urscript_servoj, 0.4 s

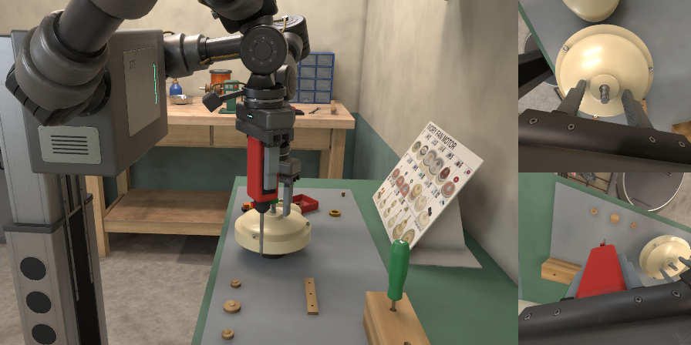R joints 130 37 -116 130 -70 24 146, 415 -251 294, 0 0 -100, -56 83 0, 42. L joints 102 -2 -109 107 -68 6 80, 424 0 134, 0 0 -100, 89 -45 0, 59. Torso joints 752. Base. Camera 463 -956 539, -7 95 -32, 100 8 2
servoj([2.2760, 0.6535, -2.0170, 2.2726, -1.2233, 0.4198, 2.5465]) # right
rq_move(158) # right
servoj([1.7748, -0.0264, -1.9101, 1.8591, -1.1815, 0.0969, 1.3993]) # left
rq_move(119) # left
set_torso([0.752])
set_base([0.000, 0.000, 0.0000])

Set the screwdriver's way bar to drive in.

servoj([2.2214, 0.4401, -1.9191, 2.2732, -1.1544, 0.4103, 2.5768]) # right
rq_move(186) # right
servoj([1.8707, 0.0537, -1.8242, 1.8997, -1.1658, 0.2300, 1.3835]) # left
rq_move(126) # left
set_torso([0.751])
